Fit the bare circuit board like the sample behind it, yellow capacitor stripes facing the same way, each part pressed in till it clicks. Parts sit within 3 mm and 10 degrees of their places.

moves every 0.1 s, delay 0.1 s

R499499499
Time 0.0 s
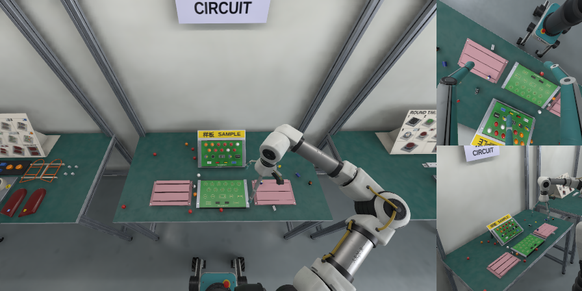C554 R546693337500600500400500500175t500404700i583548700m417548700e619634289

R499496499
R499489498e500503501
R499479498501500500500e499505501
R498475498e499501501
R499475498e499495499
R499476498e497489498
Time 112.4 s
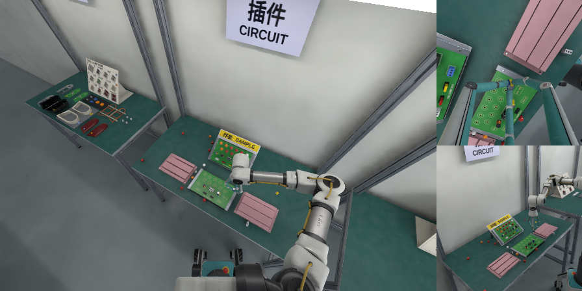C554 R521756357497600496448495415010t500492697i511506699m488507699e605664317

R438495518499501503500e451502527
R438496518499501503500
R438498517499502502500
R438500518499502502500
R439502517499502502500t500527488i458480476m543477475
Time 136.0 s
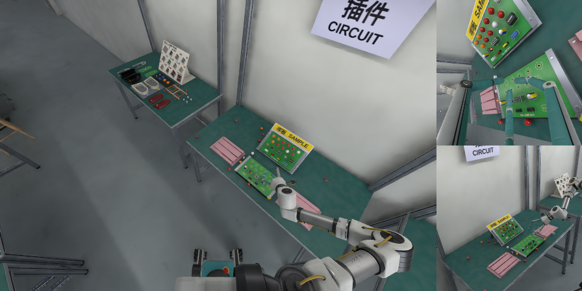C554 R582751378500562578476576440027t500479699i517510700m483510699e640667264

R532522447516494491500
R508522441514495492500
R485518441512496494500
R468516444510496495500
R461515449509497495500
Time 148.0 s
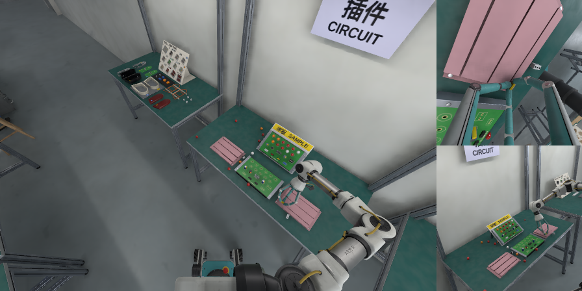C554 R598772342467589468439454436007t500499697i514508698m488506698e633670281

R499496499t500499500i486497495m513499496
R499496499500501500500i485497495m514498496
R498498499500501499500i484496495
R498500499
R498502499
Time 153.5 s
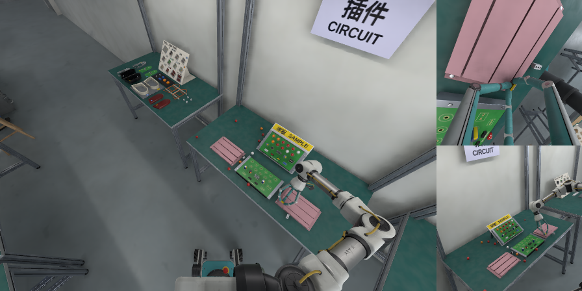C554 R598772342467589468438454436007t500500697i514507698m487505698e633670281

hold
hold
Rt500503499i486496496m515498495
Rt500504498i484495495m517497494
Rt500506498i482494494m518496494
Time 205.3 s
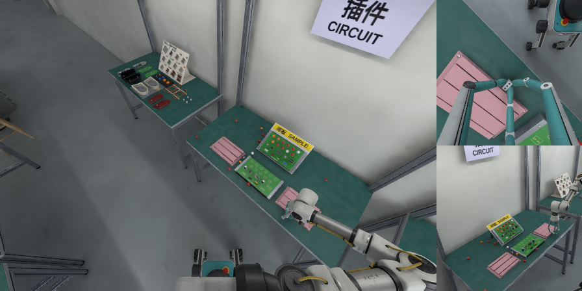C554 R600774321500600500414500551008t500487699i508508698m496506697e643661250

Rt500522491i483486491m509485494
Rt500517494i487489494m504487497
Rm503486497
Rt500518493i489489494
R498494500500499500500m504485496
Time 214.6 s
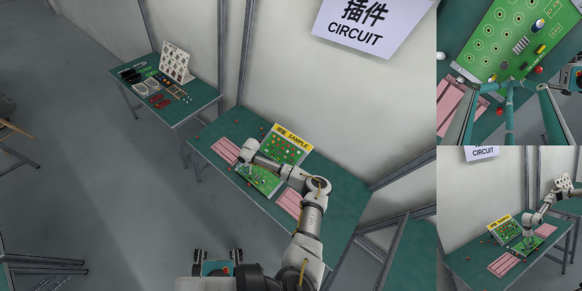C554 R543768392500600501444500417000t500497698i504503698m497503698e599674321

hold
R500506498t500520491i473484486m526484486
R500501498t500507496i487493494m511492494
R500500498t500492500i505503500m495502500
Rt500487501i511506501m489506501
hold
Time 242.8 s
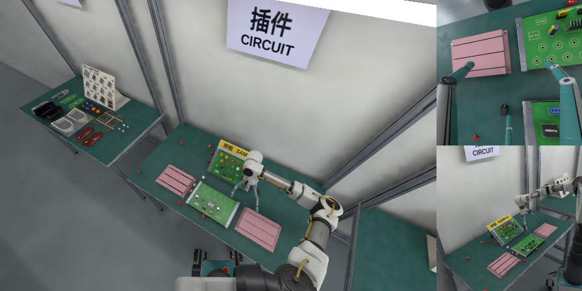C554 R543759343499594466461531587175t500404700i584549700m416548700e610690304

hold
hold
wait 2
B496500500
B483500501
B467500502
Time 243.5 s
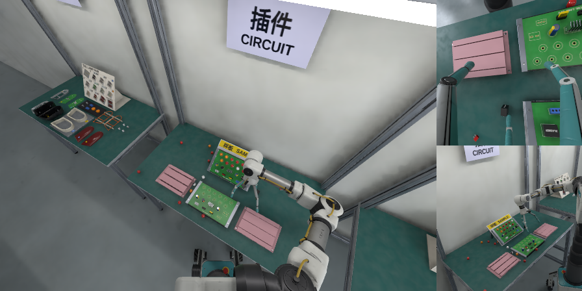C554 R543758342499594466461531587175t500404700i584549700m416548700e610689304

B456501502
B453501502
B459501502
B473501501
hold
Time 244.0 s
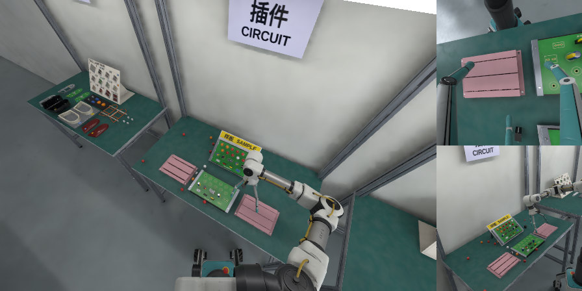C554 R543758343499594467461531587175t500404700i584549700m416548700e611690307

hold
hold
hold
hold
hold
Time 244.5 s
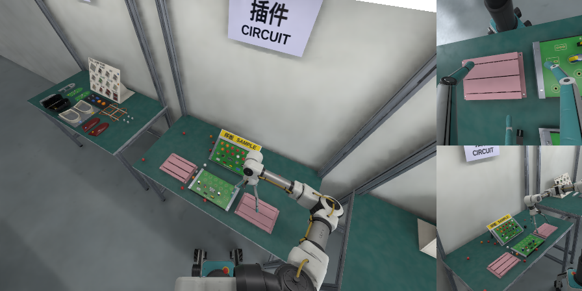C554 R543758343499594466461531587175t500404700i584549700m416548700e610689305

hold
R499499499
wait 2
R499496500503494500500t500504500i496497500m504498500e503492501
R500493501506489500500t500510500i491495500m509495500e505485502
R500492503508485499500t500512500i491494500m510495500e505484503
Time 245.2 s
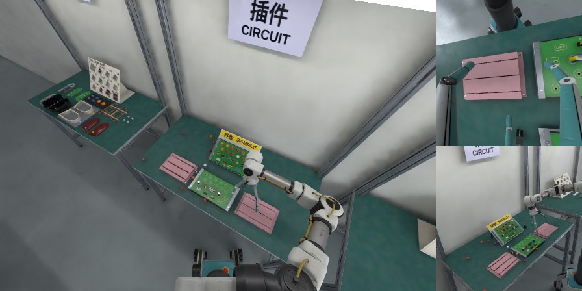C554 R543758343500594467460530587175t500405700i582548700m417547700e611689305

R501494504508484499500t500511500i491495500m509495500
R501497505508483499500t500511500i491495500m509495500
R502497506508483499500t500511500i491495500m509495500
R502498506508483498500t500511500i491495500m509495500
R501499507508483497500t500511500i491495500m509494500
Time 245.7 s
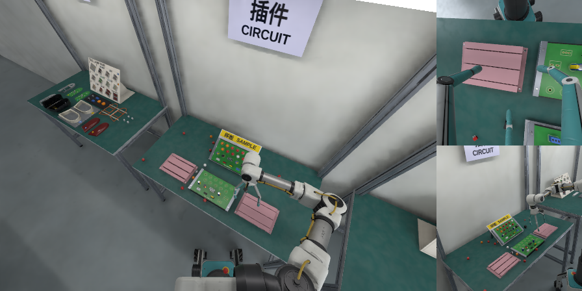C554 R544756346507598479440521577140t500424700i567539700m433539700e612685305

R501500507507483497500t500511500i491495500m509494500
R501501506507483497500t500511500i491495500m509494500
R502501506507483496500t500511500i491495500m510495500
R502501505507483495500t500511500i491494500m510495500
R501501506506483495500t500512500i490494500m510495500
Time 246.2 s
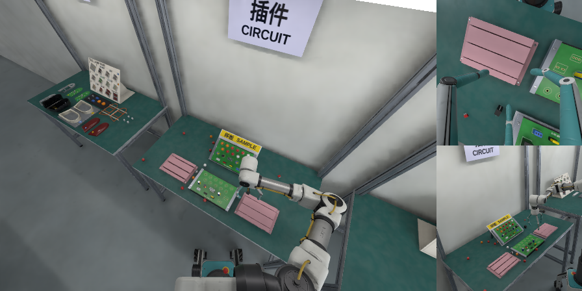C554 R546757350515599493423516561106t500442700i553531700m448530700e612684306

R501501506506483495500t500512500i490494500m510494500
R501502506505483494500t500512500i490494500m510494500
R502502505505483494500t500512500i490494500m510494500
R502502506505483493500t500512500i489494500m511494500
R502502506505483493500t500513500i489494500m511494500
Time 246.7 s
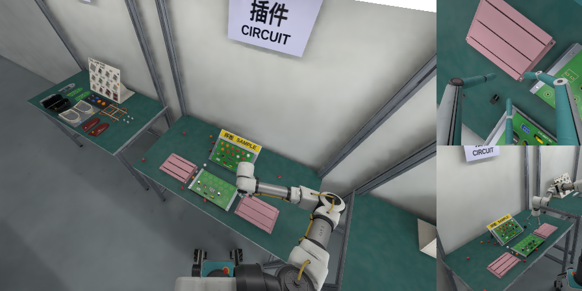C554 R547758354523597506410519540070t500462700i537521700m463521700e611685306

R501502506505484492500t500512500i489494500m511494500
R501503506505484492500t500506500i489494500m510494500
R501503506504484492500t500503500i495497500m505497500
R502503505504484491500t500502499i498499499m502499499
R502503505504484491500t500501500i498499500m501499500
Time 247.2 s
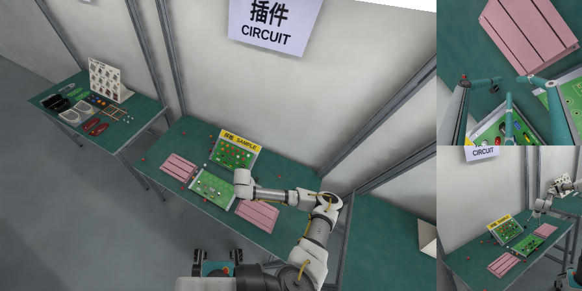C554 R549759358531593520406527519036t500476700i521512700m479512700e610685307

R502504505503484490500i498499500e499497502
R502504506503484490500m501499500
R502504506503485489500
R502504505503485489500
R502503505503486489500
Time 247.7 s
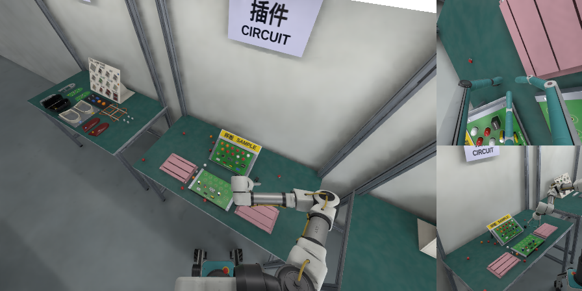C554 R551761362538587533409541497033t500477700i520511700m480511699e608685309

R502503505502486489500
R502504506502486488500
R503504506502486487500
R503504505502486487500
R502504505502487487500
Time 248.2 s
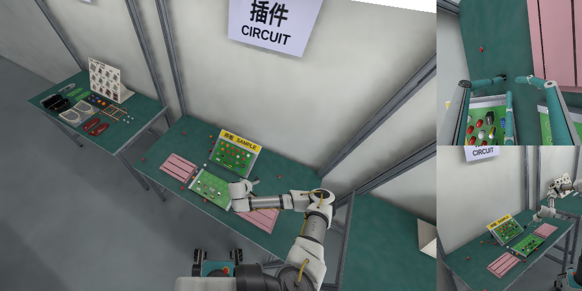C554 R553763365544578544420556480033t500477700i520511700m480511699e606685311

R502505505501487487500
R502505506501488486500
R503505505501488486500
R503505505501488485500
R504505505501488485500
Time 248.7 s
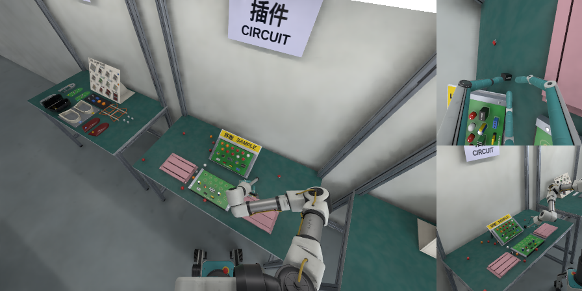C554 R554765369549568554438571467033t500477700i520511700m480511699e603686313

R503505505501489485500
R503505505500491487500
R504506506500493489500
R505506506500495492500
R504504504
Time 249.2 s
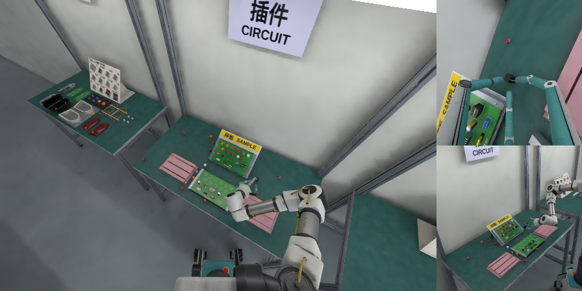C554 R557767372553557563460582459033t500477700i520511700m480511699e599686315

R502501502500498498500
hold
R499499499
hold
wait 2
R499481499
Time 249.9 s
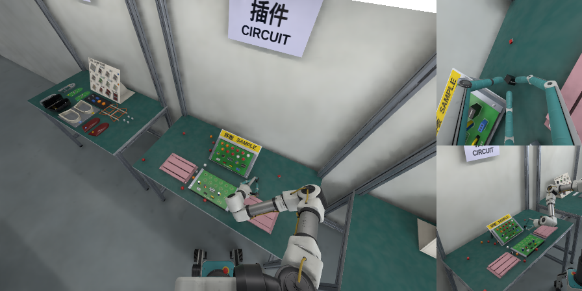C554 R558768374553555565465584458033t500477700i520511700m480511699e599687316

R499463499
R499450499
R499453499
R499467499
hold
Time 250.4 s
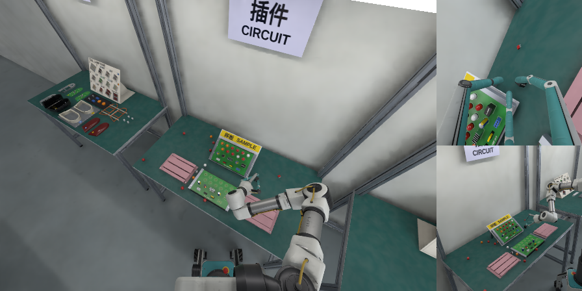C554 R558754374553555565465584458033t500477700i520511700m480511699e602680316

hold
hold
hold
B504501500
B517504499
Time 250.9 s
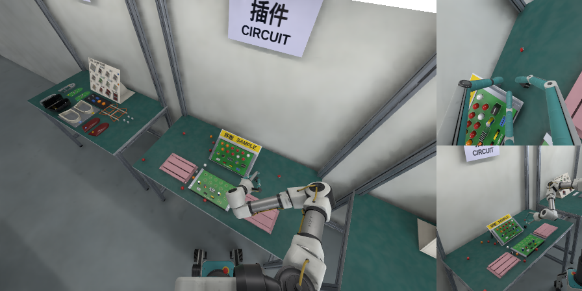C554 R558751373553555565465584458033t500477700i520512700m480511699e603679315

B531507499
B539509498
B535509499
B523506499
hold
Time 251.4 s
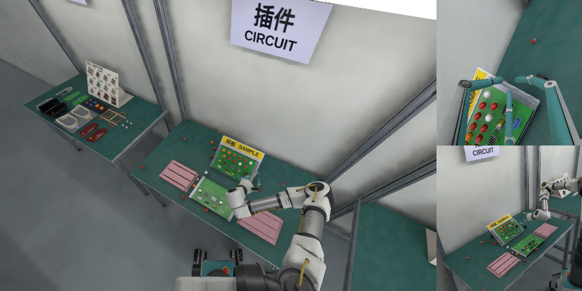C554 R557751373553555564465584458033t500477700i520512700m480511699e603679313

hold
hold
hold
R499499501
hold
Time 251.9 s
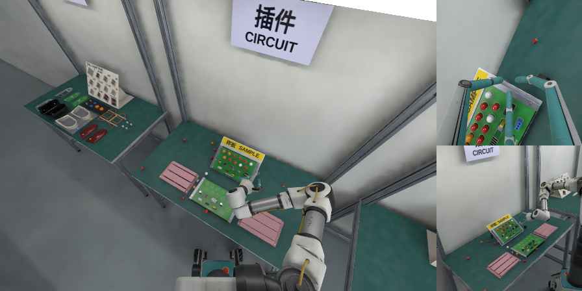C554 R558751373553555564465584458033t500477700i520512700m480511699e603679315

hold
hold
hold
hold
R501498499501504507500
R502497499501508514500
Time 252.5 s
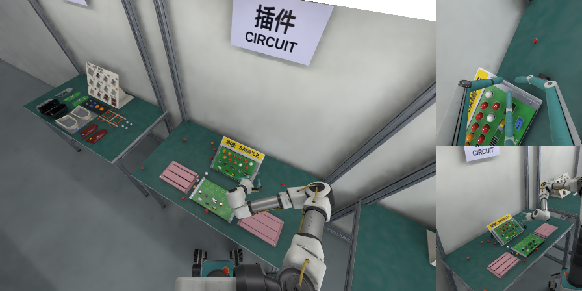C554 R558751374553555564465584458033t500477700i520512700m480511699e603679315

R504498499501512519500
R504498499501513520500
R504499499501514519500
R504499499501514519500
R504499499501514519500
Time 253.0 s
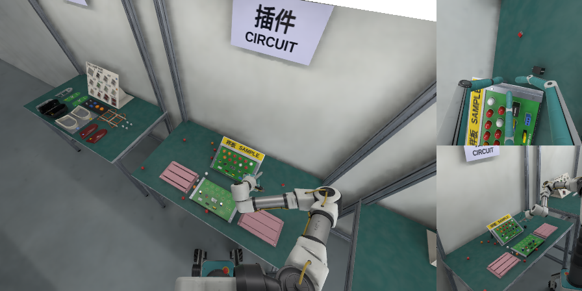C554 R559751373547568556436571468033t500477700i520512700m480511699e609679310

R504499500500515518500
R504499500500515518500
R504500500499516517500e512496489
R504500500499516517500e512495489
R504500500499517516500
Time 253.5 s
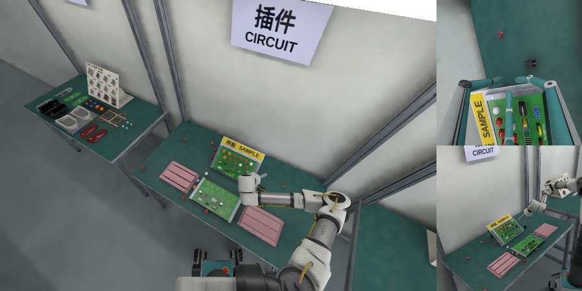C554 R561753372539580546414550486033t500477700i520512700m480511699e615679305

R504500500498517516500
R504500499498518516500
R504500499497518515500
R504501499497519515500
R504501500496519514500
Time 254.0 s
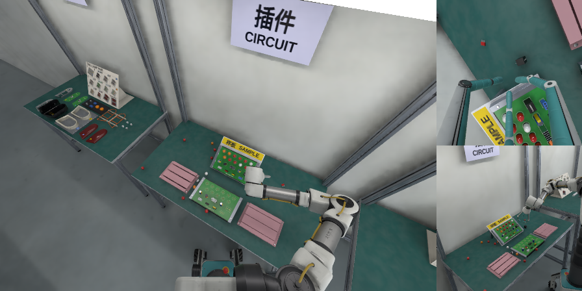C554 R562754372529589534404527510033t500477700i520511700m480511699e619678301

R504501500496519513500
R504500500496519512500
R504501500495519512500
R504501500495520512500
R504501500494520512500
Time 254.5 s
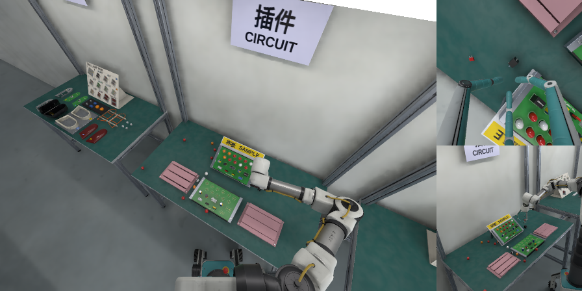C554 R564755371519596521408510537033t500477700i520511700m480511699e621678299

R504501499494520511500
R504501500493520510500e502497499
R503502500493521509500e501497500
R503501500492521509500
R503502500492521508500
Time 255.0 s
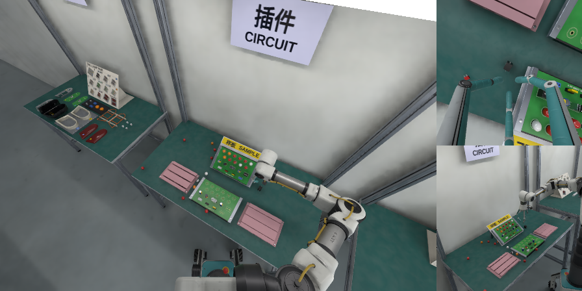C554 R565757371507600507423501564033t500477700i520511700m480511699e621677298

R504502500492520508500
R504503499491520507500
R504502500491520506500
R503502500490521505500
R503502500490521505500
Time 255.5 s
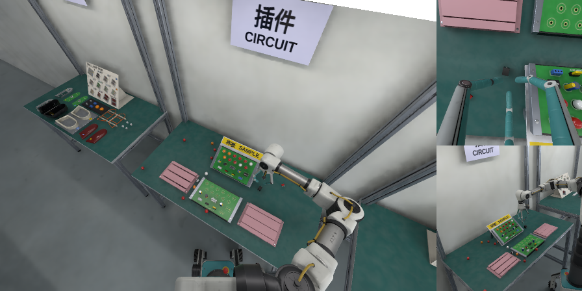C554 R566758370496600492446504584033t500477700i520511700m480511699e620678299

R503502500489521505500
R504502499489520504500
R503502500488520504500
R503503500488520503500
R503504500487520502500
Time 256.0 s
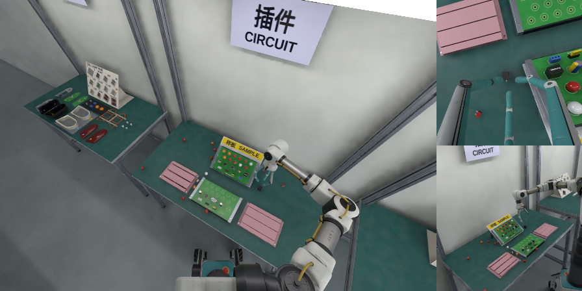C554 R567760369484596478474517595033t500477700i520511700m480511699e618679301

R503504499487519502500
R503504499487519501500
R503503499486519500500e488501512
R503503499486519500500
R502503499485518500500
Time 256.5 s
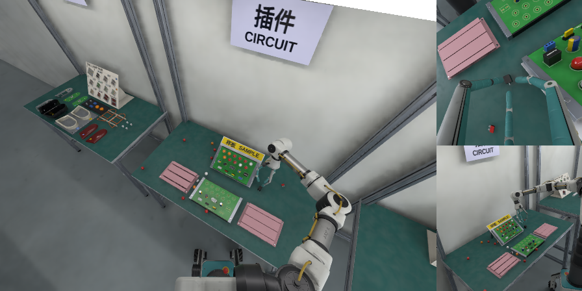C554 R568762368474590465502537593033t500477700i520511700m480511699e613680305

R502504500485518499500
R502504499484517498500
R501504499484517498500
R501504499484517498500
R501505499484516497500
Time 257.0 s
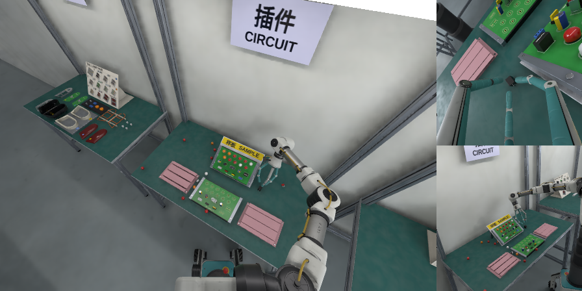C554 R569763367464580453527557577033t500477700i520511700m480511699e606682311

R500505498484515496500
R498507497486512497500
R497508495490509497500
R497506495494505498500
hold
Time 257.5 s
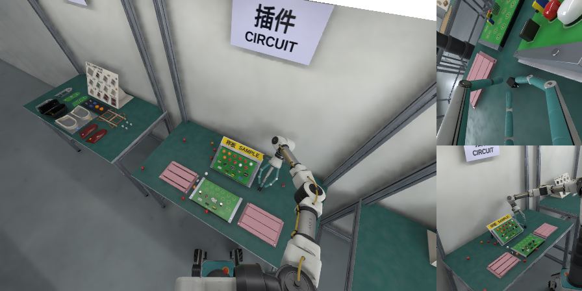C554 R569766366457571445543570557033t500477700i520511700m480511699e595685318

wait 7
R498498498
hold
hold
hold
R499491497
R498483496
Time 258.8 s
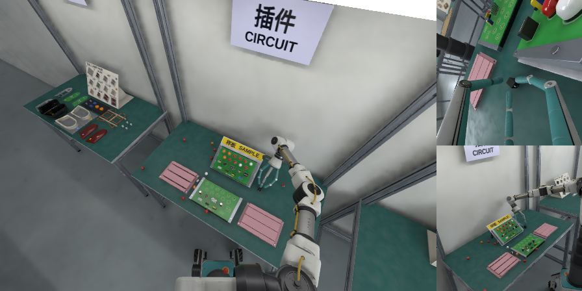C554 R568767366457571444544571556033t500477700i520511700m480511699e594686318

R495475491
R491472485
R488473479e530489481
R487476478
R490484483
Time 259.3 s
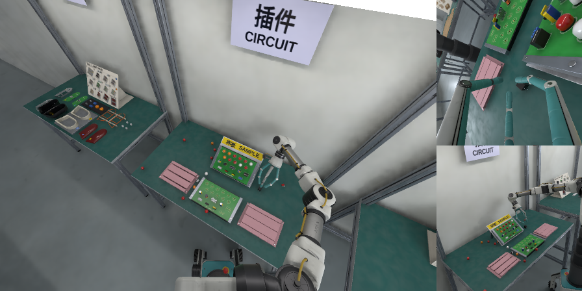C554 R566758362457571444544570556033t500477700i520511700m480511699e604682313

hold
hold
hold
B499501500
B495508500
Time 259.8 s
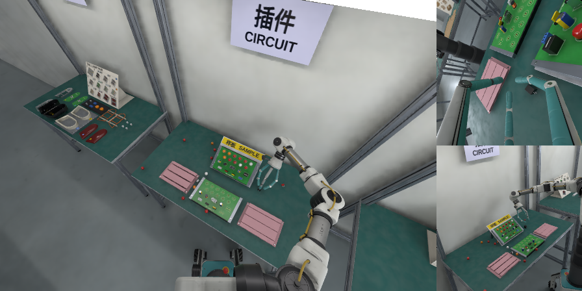C554 R564754358457571444544571556033t500477700i520511700m480511699e609681310

B487520500
B478533499
B472542499
B470544499
B473540499
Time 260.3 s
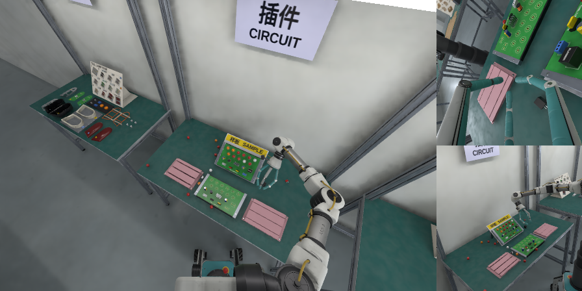C554 R560754358456571444543571556033t500477700i520511700m480511699e604680310

B479530499
B488516499
hold
hold
hold
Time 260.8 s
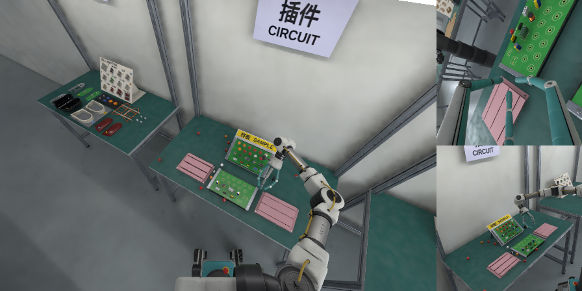C554 R567754359457571444544570556033t500477700i520511700m480511699e613681310

hold
hold
hold
hold
hold
